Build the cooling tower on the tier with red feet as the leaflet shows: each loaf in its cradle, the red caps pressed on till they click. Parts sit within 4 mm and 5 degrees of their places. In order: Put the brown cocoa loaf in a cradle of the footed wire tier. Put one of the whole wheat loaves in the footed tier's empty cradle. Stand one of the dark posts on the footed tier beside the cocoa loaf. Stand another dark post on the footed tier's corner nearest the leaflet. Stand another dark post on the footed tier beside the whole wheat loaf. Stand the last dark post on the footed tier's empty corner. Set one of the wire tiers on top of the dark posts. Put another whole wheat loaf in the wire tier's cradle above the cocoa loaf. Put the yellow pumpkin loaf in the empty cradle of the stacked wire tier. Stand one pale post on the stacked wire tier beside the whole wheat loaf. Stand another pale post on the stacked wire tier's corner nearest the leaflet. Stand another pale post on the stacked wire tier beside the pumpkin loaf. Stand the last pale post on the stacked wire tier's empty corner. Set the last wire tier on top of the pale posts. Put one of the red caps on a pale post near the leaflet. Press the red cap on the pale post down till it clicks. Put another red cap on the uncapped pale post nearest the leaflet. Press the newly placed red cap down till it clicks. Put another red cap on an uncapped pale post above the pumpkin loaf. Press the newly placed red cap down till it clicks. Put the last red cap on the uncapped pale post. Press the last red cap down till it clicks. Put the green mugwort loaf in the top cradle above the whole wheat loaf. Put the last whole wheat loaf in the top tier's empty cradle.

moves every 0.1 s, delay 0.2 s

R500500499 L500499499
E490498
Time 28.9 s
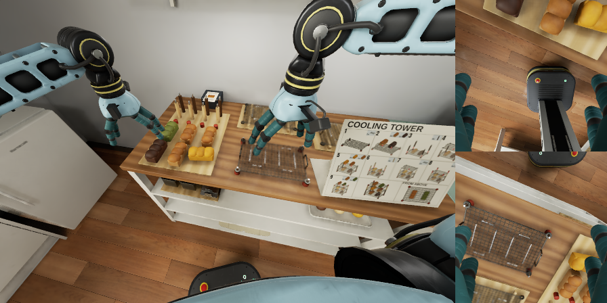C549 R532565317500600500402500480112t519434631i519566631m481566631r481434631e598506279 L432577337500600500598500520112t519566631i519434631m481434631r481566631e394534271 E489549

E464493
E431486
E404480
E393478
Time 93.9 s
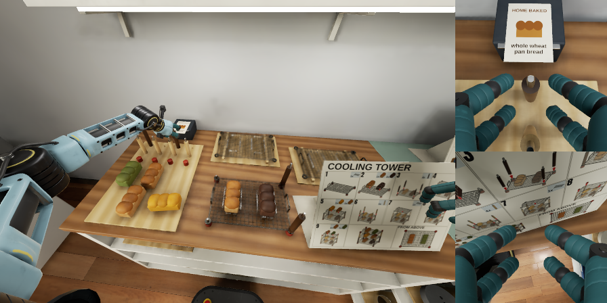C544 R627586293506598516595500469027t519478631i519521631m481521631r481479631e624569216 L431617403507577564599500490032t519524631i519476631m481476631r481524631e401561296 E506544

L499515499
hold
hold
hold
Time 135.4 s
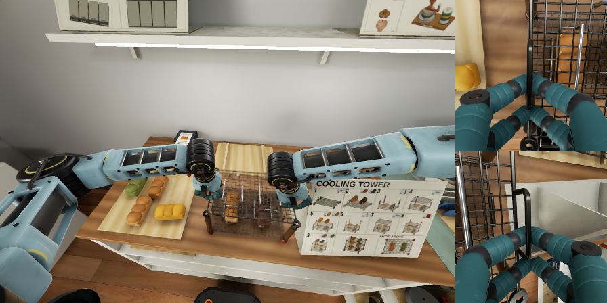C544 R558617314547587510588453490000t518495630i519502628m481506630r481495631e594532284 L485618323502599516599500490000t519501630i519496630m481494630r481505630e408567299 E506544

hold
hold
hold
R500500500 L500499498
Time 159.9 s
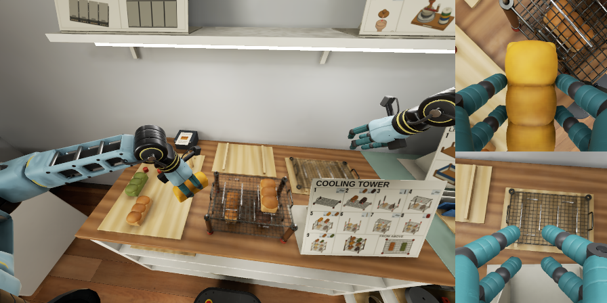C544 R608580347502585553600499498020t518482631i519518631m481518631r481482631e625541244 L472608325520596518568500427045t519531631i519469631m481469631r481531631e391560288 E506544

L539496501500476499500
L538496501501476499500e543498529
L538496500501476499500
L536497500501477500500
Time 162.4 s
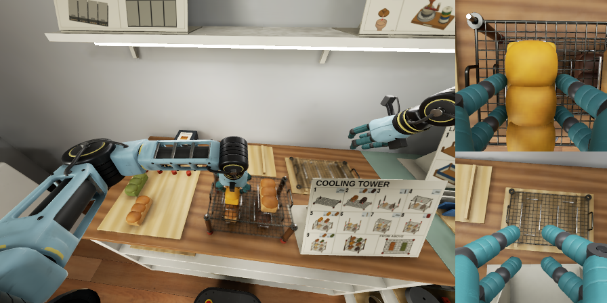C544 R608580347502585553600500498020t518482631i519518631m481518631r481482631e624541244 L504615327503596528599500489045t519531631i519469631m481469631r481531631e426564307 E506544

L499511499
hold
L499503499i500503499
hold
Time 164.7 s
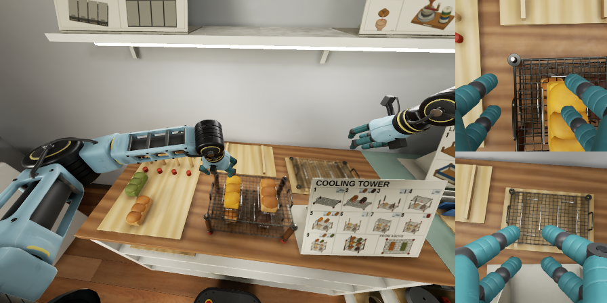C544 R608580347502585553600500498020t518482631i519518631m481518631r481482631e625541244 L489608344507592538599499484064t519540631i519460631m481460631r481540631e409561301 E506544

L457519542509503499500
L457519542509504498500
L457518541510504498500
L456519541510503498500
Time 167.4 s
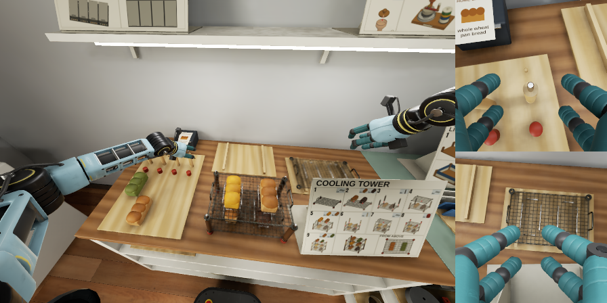C544 R608580347502585553600500498020t518482631i519518631m481518631r481482631e625541244 L449633386518577562596500473048t519532631i519467631m481467631r481533631e397571291 E506544

L500529498t500497500i500504500m500504500r500496500
L500515498i500503500m500504500r500496500
L499506498t500497499i500505499m500505499r500495499
Lt500499500i500502500m500502500r500498500
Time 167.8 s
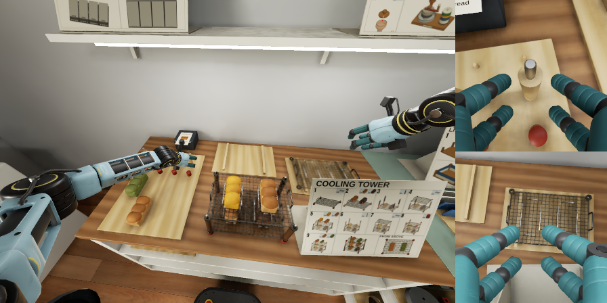C544 R608580347502585553600499498020t518482631i519518631m481518631r481482631e625541243 L449647386518577562596500473035t519526631i519474631m481474631r481526631e401575292 E506544

Lt500497499i500505499m500505499r500495499
Lt500501501i500499501m500499501r500501501
Lt500496501i500504501m500504501r500496501
L499499499t500490501i500509501m500509501r500491501
Lt500498499i500504499m500504499r500496499
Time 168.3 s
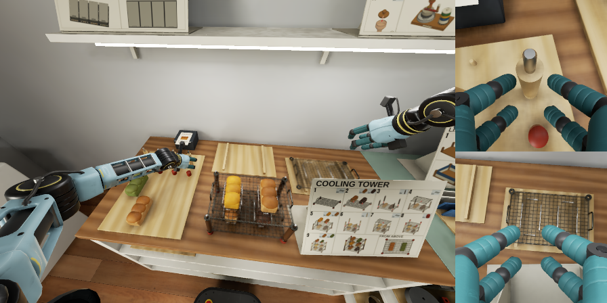C544 R608580347502585553600500498020t518482631i519518631m481518631r481482631e625541244 L449648386518577562596500473030t519524631i519478630m481478631r481522631e401575292 E506544

Lt500493497i500512496m500513496r500487496
Lt500497499i500503499m500504499r500496499
Lt500491499i500511497m500511497r500490497
Lt500487496i500518493m500515494r500485494
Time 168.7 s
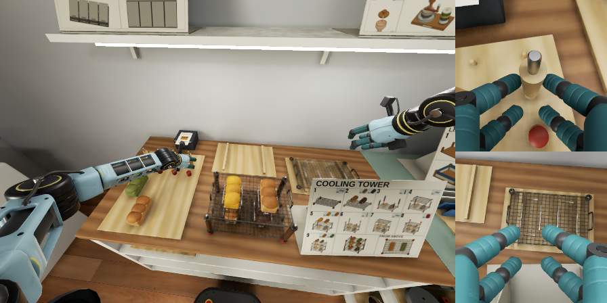C544 R608580347502585553600500498020t518482631i519518631m481518631r481482631e625541244 L449648386518577562596500473016t519517630i519485630m481488629r481512629e401575292 E506544

Lt500485494i500522490m500517492r500484492
Lt500485494i500523490r500487493
hold
L499497499
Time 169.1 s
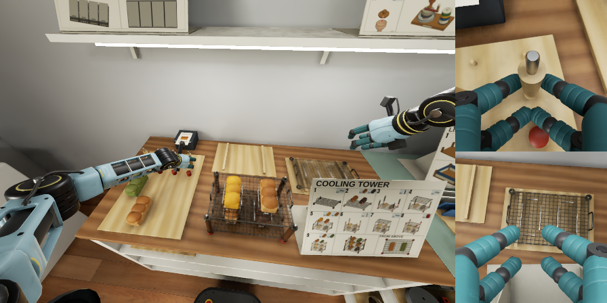C544 R608580347502585553600500498020t518482631i519518631m481518631r481482631e625541244 L449648386518577562596500473014t519515630i519485630m481495628r481506628e401575292 E506544

L499485499i500522490r500488494
L501471498
L510458495500501500500
L523454490500502500500t500487495i500521490m500511494
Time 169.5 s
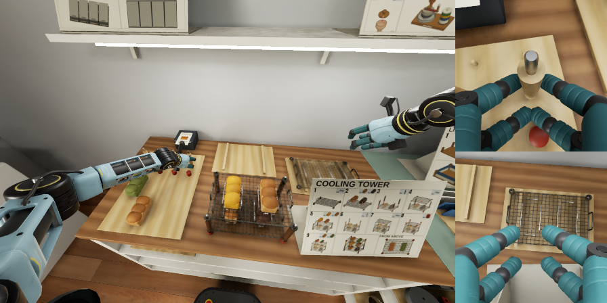C544 R608580347502585553600500498020t518482631i519518631m481518631r481482631e625541243 L449645385518577562596500473014t519515630i519485631m481495628r481506628e399574291 E506544

L538461485500504500500
L551473480500505500500
L559482477500506500500
L561485476499506500500
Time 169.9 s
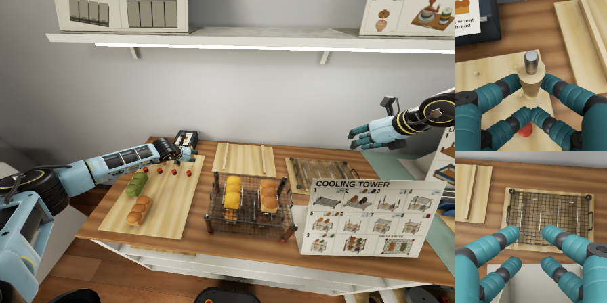C544 R608580347502585553600499498020t518482631i519518631m481518631r481482631e625541244 L457631382519576562595500470014t519515630i519485631m481495628r481506628e399570292 E506544

L562485476499506500500e522498516
L561485476500506499500
L561485475500506499500
L561485475500506500500
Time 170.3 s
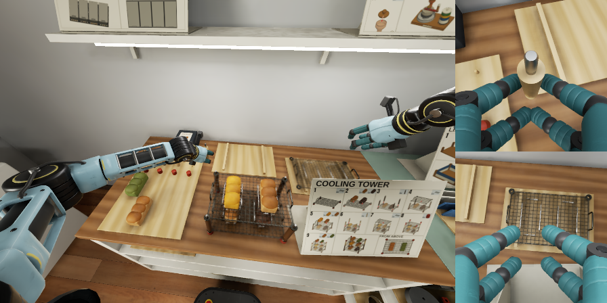C544 R608580347502585553600499498020t518482631i519518631m481518631r481482631e625541244 L479626374523577560593500463014t519515630i519485631m481495628r481506628e406570297 E506544

L561485475500506500500
L561486476500506500500
L560486476500506499500
L560485476500507499500
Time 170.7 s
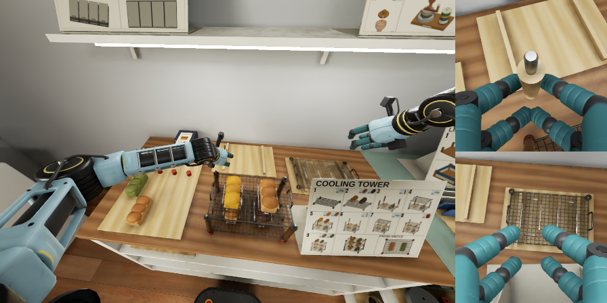C544 R608580347502585553600499498020t518482631i519518631m481518631r481482631e625541244 L500621366527577558590500457014t519515630i519485631m481495628r481506628e417571303 E506544

L560485475500507499500
L560485475500506500500
L560485475500506500500
L559485476501506499500
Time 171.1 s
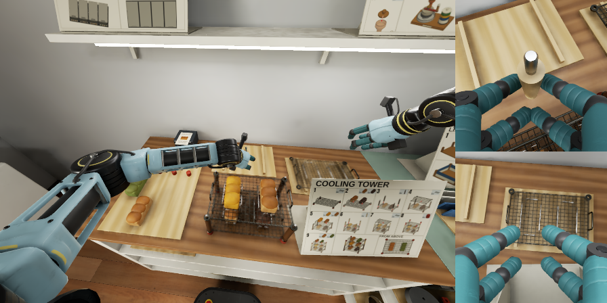C544 R608580347502585553600500498020t518482631i519518631m481518631r481482631e624541244 L522616358532577555587500450014t519515630i519485631m481495628r481506628e432570307 E506544

L555486477501506499500
L550487479501505499500
L540490482500504499500
L531492486500503499500
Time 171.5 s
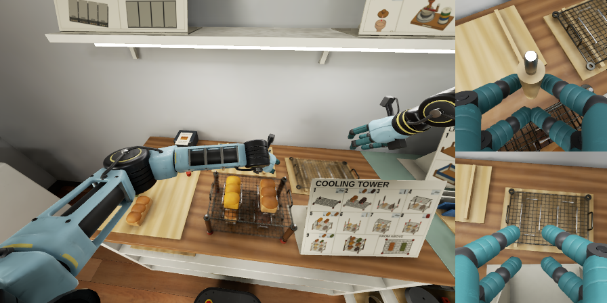C544 R608580347502585553600500497020t518482631i519518631m481518631r481482631e624541244 L542612350536577553583500444014t519515630i519485631m481495628r481506628e448568307 E506544

L520494491
L511496494500502500500
L505497497
L501498498
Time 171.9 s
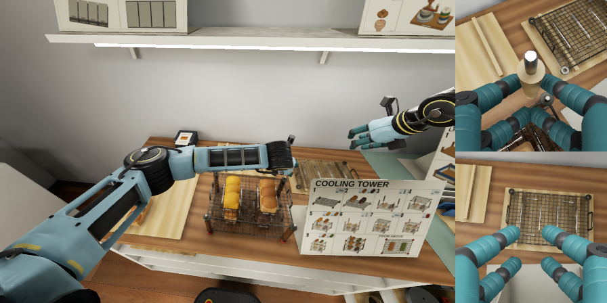C544 R607580347502585553600500498020t518482631i519518631m481518631r481482631e624541244 L553609346538577552581500442014t519515630i519485631m481495628r481506628e456567306 E506544

hold
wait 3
L498499499
L497499499
hold
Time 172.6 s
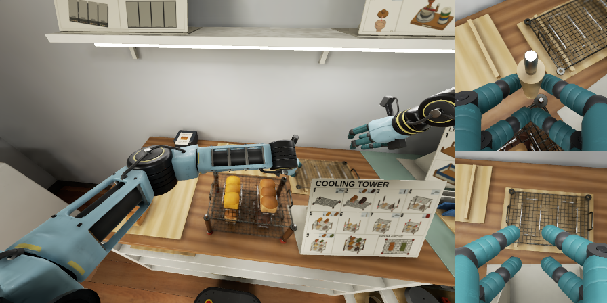C544 R608580347502585553600500498020t518482631i519518631m481518631r481482631e624541244 L554609346538577551581500441014t519515630i519485631m481495628r481506628e457567306 E506544

hold
hold
hold
L500500497
L501500495
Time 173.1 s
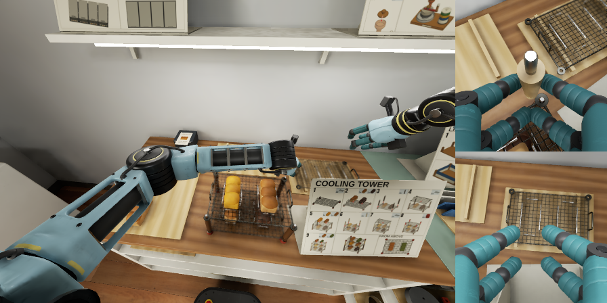C544 R608580347502585553600500498020t518482631i519518631m481518631r481482631e624541244 L554609346538577551581500441014t519515630i519485631m481495628r481506628e457567306 E506544

L501500493
L501500492
L501501492
L502501492
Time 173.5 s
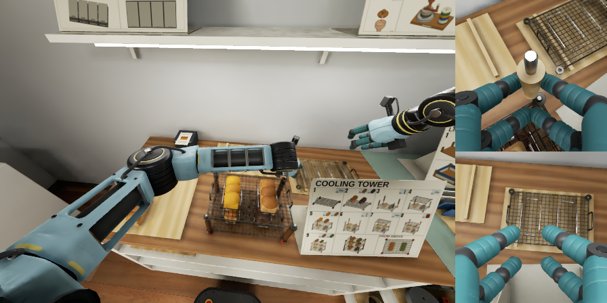C544 R608580347502585553600500498020t518482631i519518631m481518631r481482631e624541244 L554609344538577552581500441014t519515630i519485631m481495628r481506628e457567306 E506544

L502500492
L501500493
L500501496
L499503498
